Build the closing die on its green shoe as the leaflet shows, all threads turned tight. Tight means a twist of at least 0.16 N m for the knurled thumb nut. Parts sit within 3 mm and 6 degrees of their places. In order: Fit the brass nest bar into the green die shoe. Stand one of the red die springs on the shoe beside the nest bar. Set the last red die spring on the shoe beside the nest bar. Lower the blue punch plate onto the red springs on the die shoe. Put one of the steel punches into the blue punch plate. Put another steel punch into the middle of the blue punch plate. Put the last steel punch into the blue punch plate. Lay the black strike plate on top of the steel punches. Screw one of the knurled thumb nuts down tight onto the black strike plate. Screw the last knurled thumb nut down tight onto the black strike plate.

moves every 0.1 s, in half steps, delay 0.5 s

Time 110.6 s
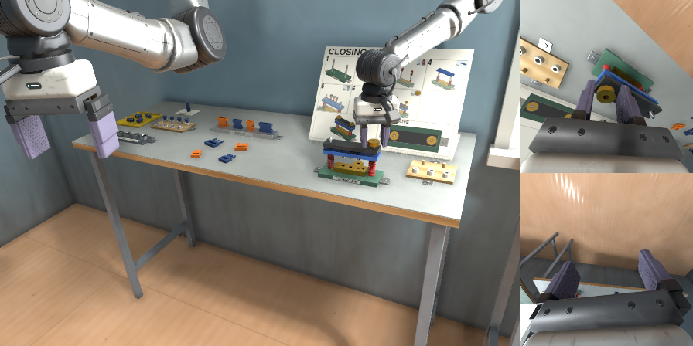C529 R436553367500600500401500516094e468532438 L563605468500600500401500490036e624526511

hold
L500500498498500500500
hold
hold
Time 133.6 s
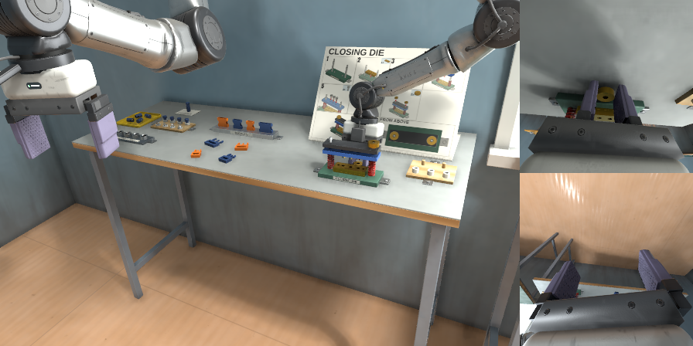C529 R436553367500600500401500516094e468531438 L559627487488597481584500446027e622536459

L498448498500476500500
L496444499500468500500
L490444498500464500500
L484444497498462500500
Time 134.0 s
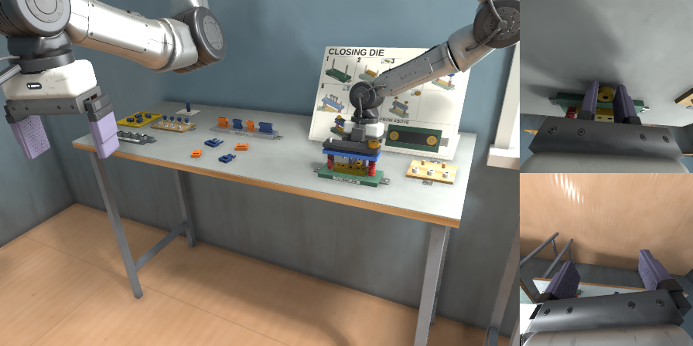C529 R435553367500600500401500516094e468532438 L559626487488597481584500446027e622535458

L478446496498462500500
L470450496500464500500
L465456493500464500500
L457462491500462500500
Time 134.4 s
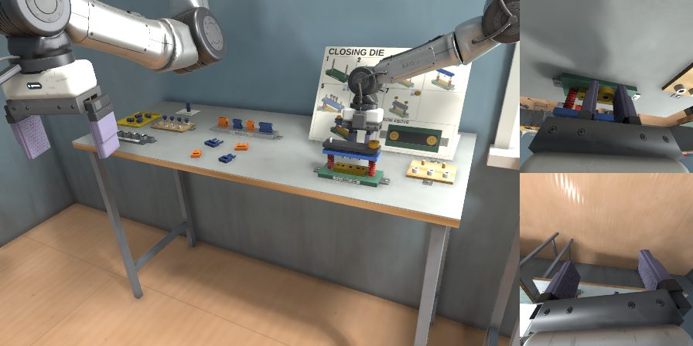C529 R436553367500600500401500516094e468532438 L559615486491597479593500462027e627533461

L453468492500462500500
L449476492500464500500
L451484490498466500500
L459496492498472500500
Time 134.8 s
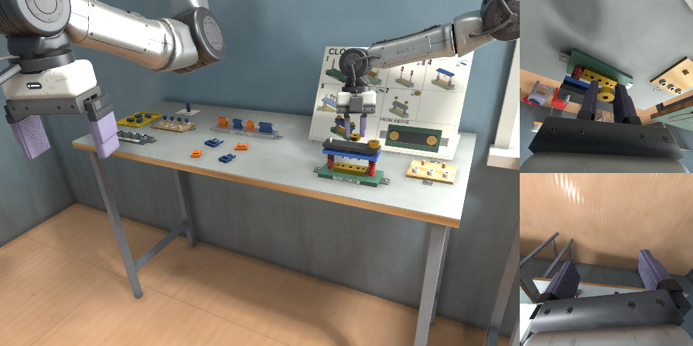C529 R436553367500600500401500516094e468532438 L554604485497597478599500489027e626534466

L470508496500478500500
L484516497500486500500
L495516497500492502500
L500508500500496502500
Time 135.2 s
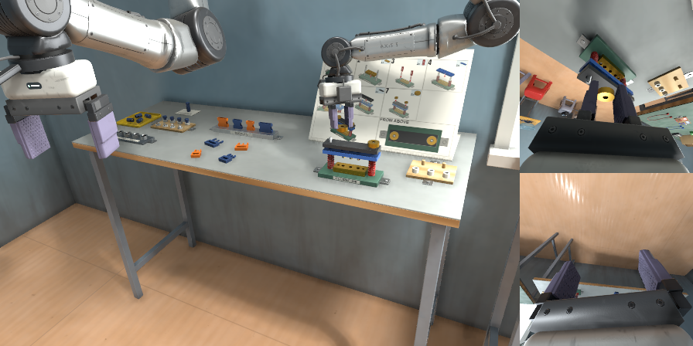C529 R436553367500600500401500516094e468532438 L544598483504597478599500516027e618539471

hold
hold
L500500500
hold
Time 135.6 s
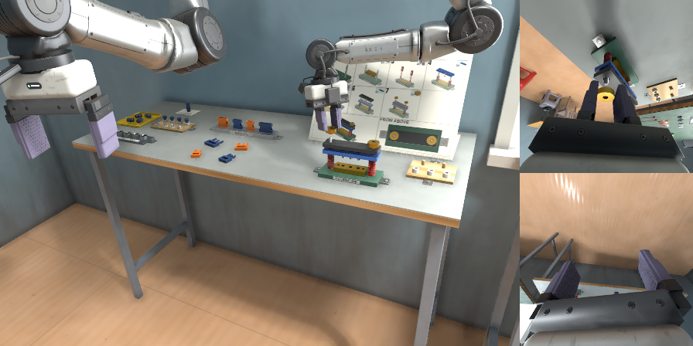C529 R435553367500600500401500516094e468532438 L538599482507597478595500530027e614541474

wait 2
L500502500
L500506500500500498500
L500508500
L498510500
L500512500
L500512500
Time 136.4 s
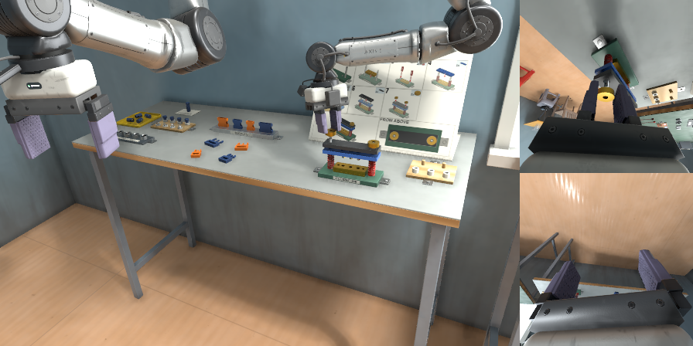C529 R435553367500600500401500516094e468532438 L538600482507597478595501531027e614541474

hold
L500504498
hold
hold
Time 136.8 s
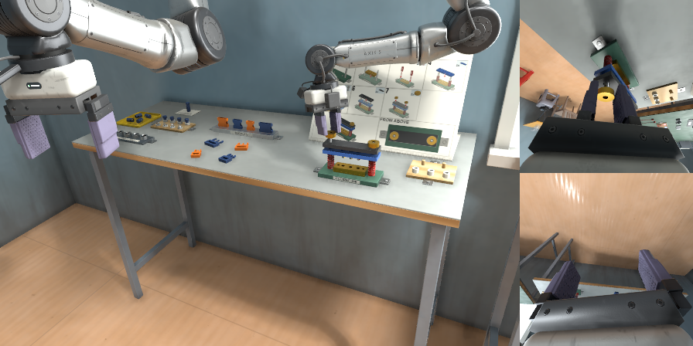C529 R436553367500600500401500516094e468532438 L538602482507597478595500531027e613541474

L500504498500514500500
L502504500500530500500
L502504498500536500500e505498466
L502504498502536500500
L502504498502536500500
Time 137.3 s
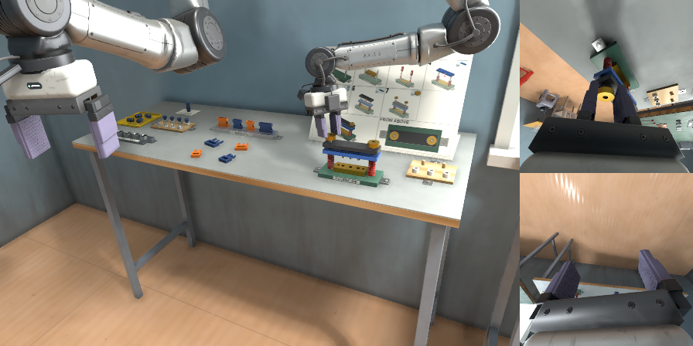C529 R436553367500600500401500516094e468532438 L538603483507597478595500531027e613541474

L502504498500536500500
L502504498500536500500
L502504498500538500500
L502504498500538500500
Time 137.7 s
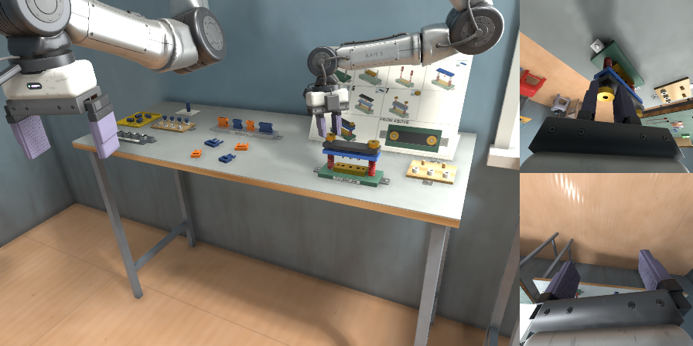C529 R436553367500600500401500516094e468532438 L539603483503597477599500512027e614541469

L502504498500536500500
L502504498500536500500
L502504498500534500510
L500504498500522500500
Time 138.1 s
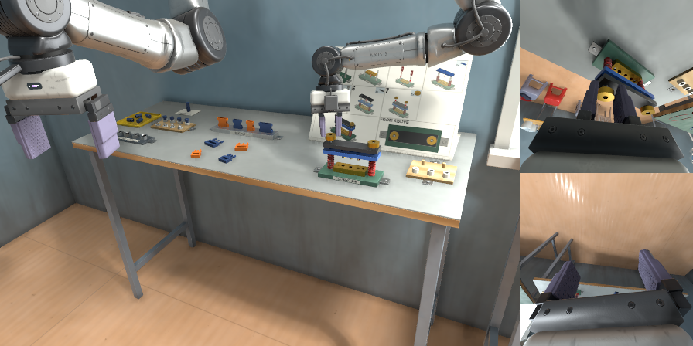C529 R436553367500600500401500516094e468532438 L539603483497597478599500486027e615540463

hold
L500504500500502500500
hold
hold
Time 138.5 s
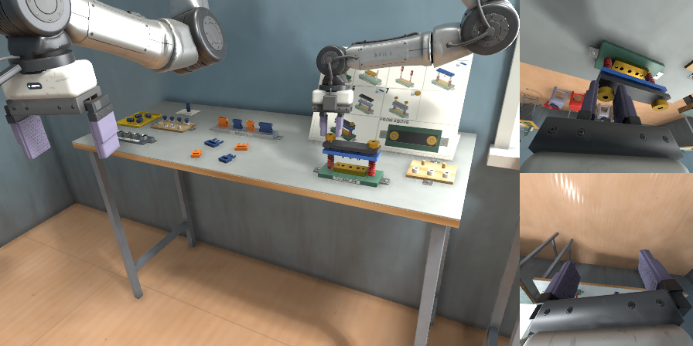C529 R436553367500600500401500516094e468532438 L540603482491597479592500461027e615539458

hold
hold
L500500498502496500500
L500500498502490498500
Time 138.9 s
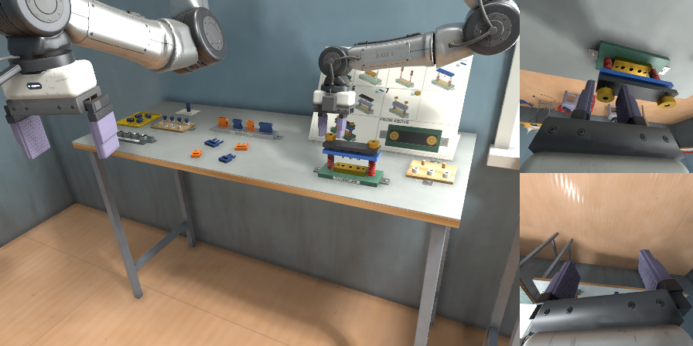C529 R435553367500600500401500516094e468532438 L540604482490597480589500455037e615539457

L500500498505480497500
L500500500507472497500
L500502498509466498500
L498502498511466498500
L498502498511466498500
L498500498511466498500
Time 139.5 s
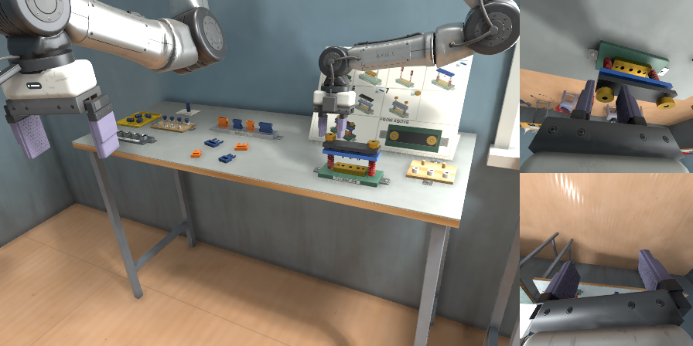C529 R436553367500600500401500516094e468532438 L540604482491598480591500460037e615539458

L500500498511466498500
L498502498510464500500
L498502498510464500500
L498502500508466500500
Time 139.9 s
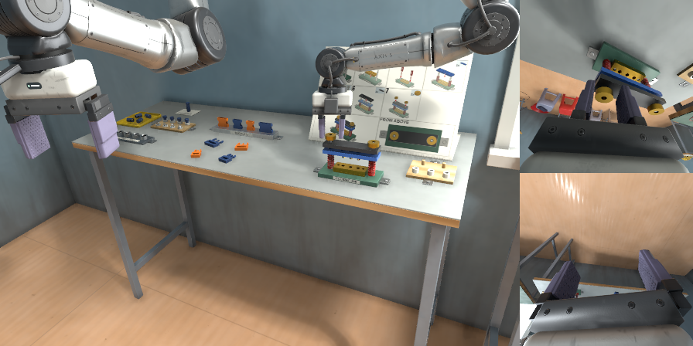C529 R436553367500600500401500516094e468532438 L539604482497599486598500482037e616539461

L498500500508472502500
L498500500508476502500
L500500498506482501500
L498500498502490500500
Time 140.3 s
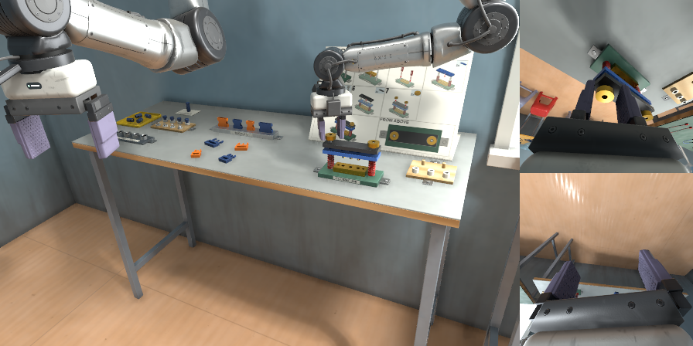C529 R435553367500600500401500516094e468532438 L539604481500600493600500508037e616539465

hold
hold
L500500502500500500463
hold
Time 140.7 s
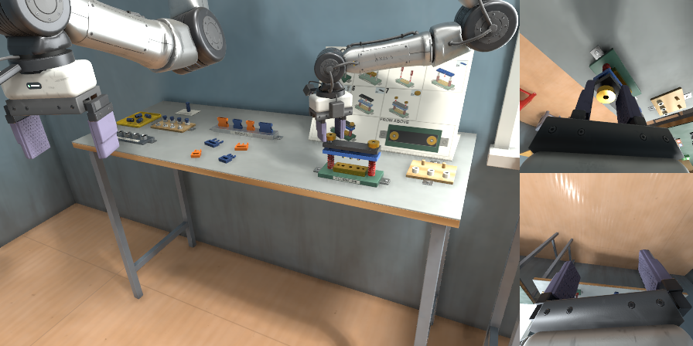C529 R436553367500600500401500516094e468532438 L539604481501600499596500528037e617539468

hold
hold
hold
hold
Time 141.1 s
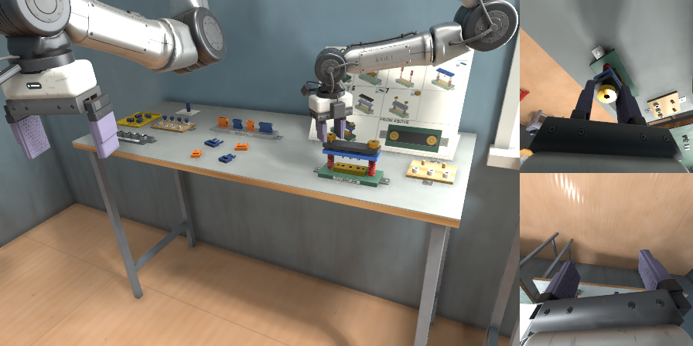C529 R435553367500600500401500516094e468532438 L539604481500600500595500531037e617539468

hold
hold
L500500498500522500500
L500500498500550500500
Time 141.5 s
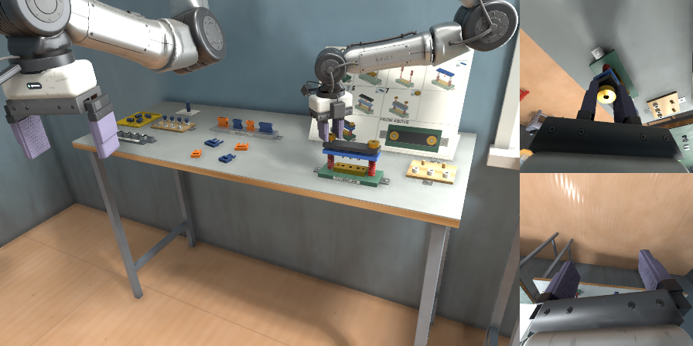C529 R436553367500600500401500516094e468532438 L539604481501600500595500531027e617539468

L500500498500578500500
L500500498500598500500
L500500500500608500500
L500502500500610500500
L498502500502610500500
L498502500502608500500
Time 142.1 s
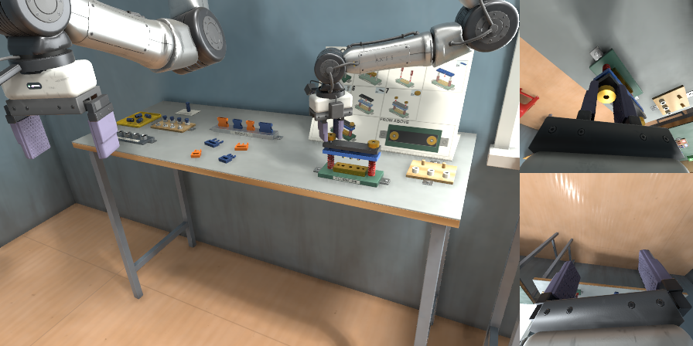C529 R435553367500600500401500516094e468532438 L539604481500600500600500508027e616539461

L498502500500608500500
L498502500500610500500
L498502500500610500500
L498502500500604500510
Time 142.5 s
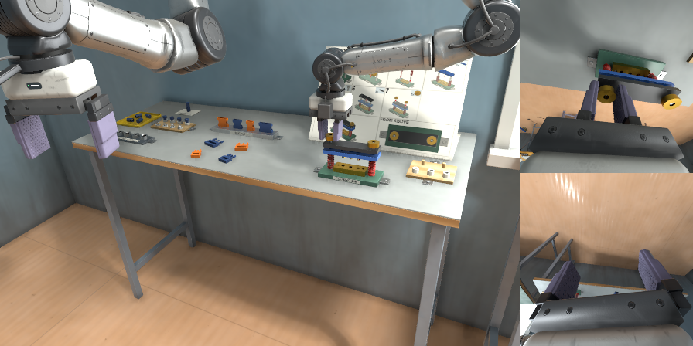C529 R436553367500600500401500516094e468532438 L539604481500600500577500436027e610538446

L500502500500572500509
L500502500500538500500
L500502500500514500500
hold
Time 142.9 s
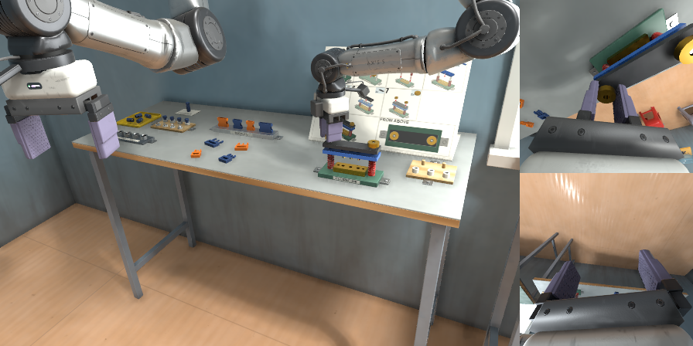C529 R436553367500600500401500516094e468532438 L539604481500600500508500400027e599536430

hold
hold
hold
L500498500500476500500
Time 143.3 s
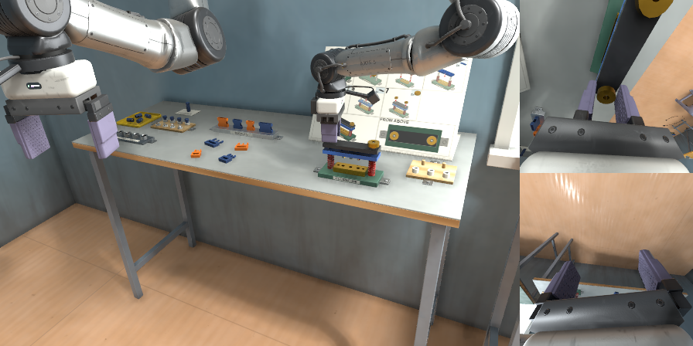C529 R436553367500600500401500516094e468532438 L539605481500600500463500407036e592534424

L500498500500450500500
L500500502500422500500
L498502502500402500500
L500500500500392500500
L502500500500390500500
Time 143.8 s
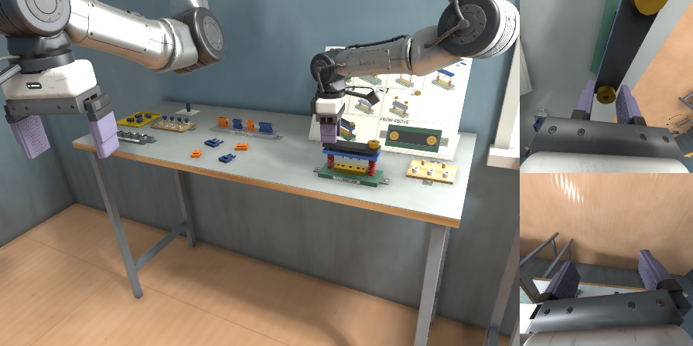C529 R435553367500600500401500516094e468532438 L539604481500600500468500405036e593534425

L500500500500390500500
L500500500498390502500
L500500500498390500500
L500500500500390500500
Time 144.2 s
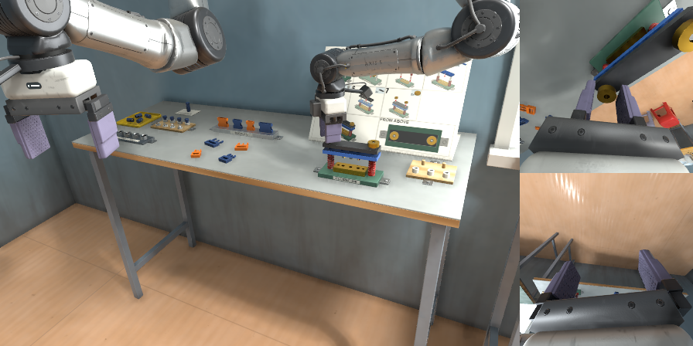C529 R435553367500600500401500516094e468532438 L539604481500600500533500406036e604537436

L498500500500390500500
L500500500498390500500
L502500502498390500500
L500500500498390500500
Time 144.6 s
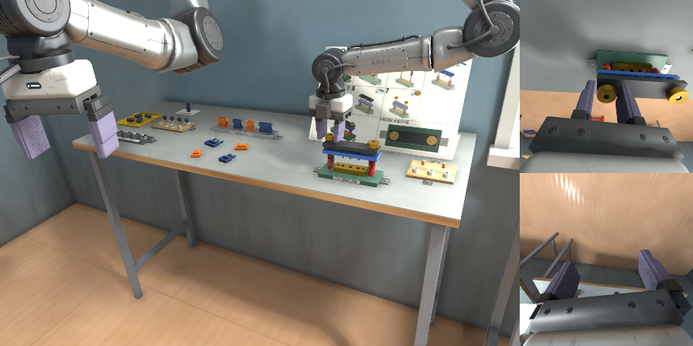C529 R435553367500600500401500516094e468532438 L539604481500600500591500459036e613539452

L498500500500390502500
L498500500500390502500
L500500502500390500500
L500500500498390500500
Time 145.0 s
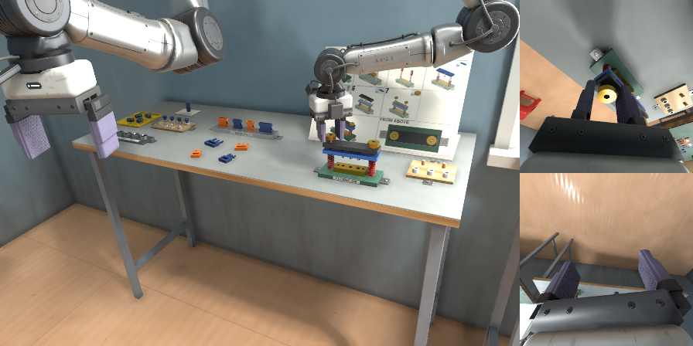C529 R435553367500600500401500516094e468532438 L539604481501600500593499537036e617539468

L498500500498390500500
L500500500500390500500
L500500502500390500500
L500500500500390500500
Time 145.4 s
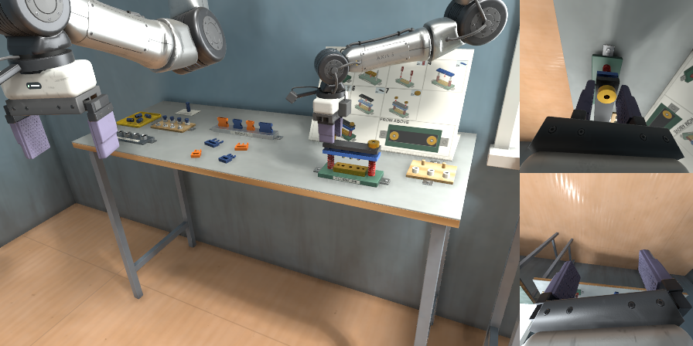C529 R436553367500600500401500516094e468532438 L539604481500600501537499593036e618538485

L500500500500390500500
L500500500498396500464
L500500500498428500500
L500500500500462500500
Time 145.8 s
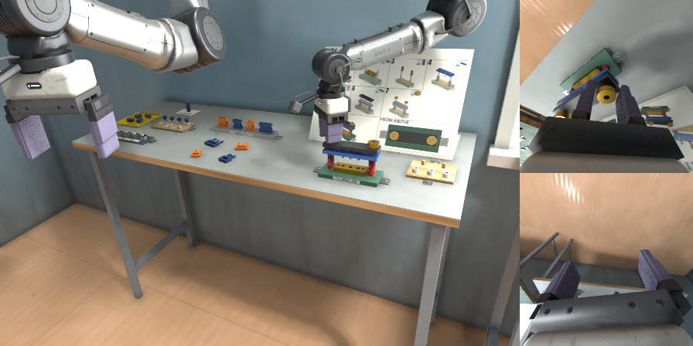C529 R436553367500600500401500516094e468532438 L539604481500600500459500591036e614535504

L500498498500486500500
hold
hold
hold
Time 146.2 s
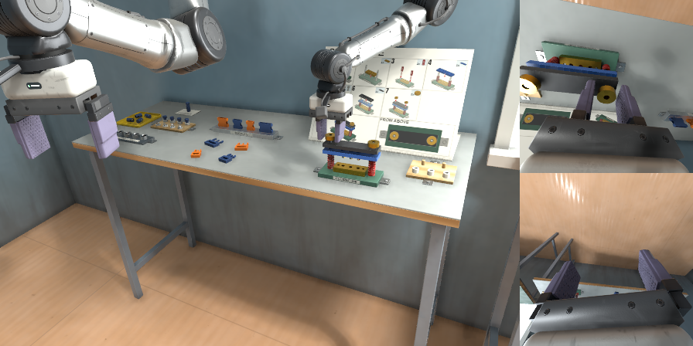C529 R435553367500600500401500516094e468532438 L539605481500600500410500543035e605530519

hold
hold
hold
hold
L498496498
